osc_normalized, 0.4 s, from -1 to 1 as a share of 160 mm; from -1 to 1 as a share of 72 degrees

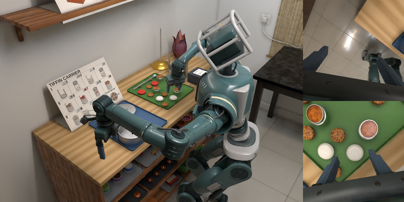R 349 -287 80, 17 -22 -96, -81 -59 0, 67. L 443 451 242, 1 1 -100, 0 -100 -1, 110. Base. Camera -2 1194 1050, 26 -78 -57, -95 -30 -3

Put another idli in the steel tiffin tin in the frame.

[0.004, 0.001, -0.228, 0.000, 0.000, 0.000, -0.22, 0.000, 0.000, 0.000, 0.000, 0.000, 0.000, -1.00, 0.000, 0.000, 0.000]
